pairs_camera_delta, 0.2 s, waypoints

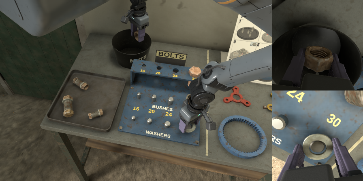R 203 132 867, -1 62 78, 84 -43 35, 55. L 7 -262 1080, -1 62 78, 61 62 -49, 44. Base. Camera 804, 1 -62 -78

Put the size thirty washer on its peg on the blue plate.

R: position x=+0 y=+7 z=+9 rotation rx=+0.1 ry=-0.1 rz=+0.0 grip=-10 | L: position x=+1 y=+27 z=+34 rotation rx=+0.2 ry=+0.3 rz=-0.1 grip=-10 | base forward=+0 left=+0 turn_left=+0.0
